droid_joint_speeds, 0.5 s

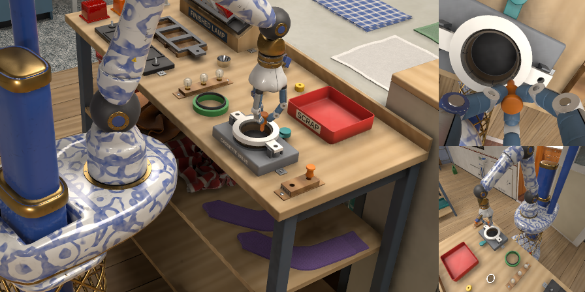R joints 28 10 8 117 -2 54 86, 410 -129 127, -1 0 -100, -25 -97 0, 11, tips 0 -14 147, 12 7 146, -12 6 146. Torso joints 518. Base. Camera -722 -1158 1099, 57 59 -57, 74 -67 5

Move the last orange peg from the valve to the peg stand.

[0.44, 0.17, -0.10, -0.20, 0.00, 0.03, -0.33, 1.00, 0.000, 0.000, 0.000, 0.000, 0.000, 0.000, 0.000, 0.000, 0.000, 0.002, 0.000, 0.000, 0.000]
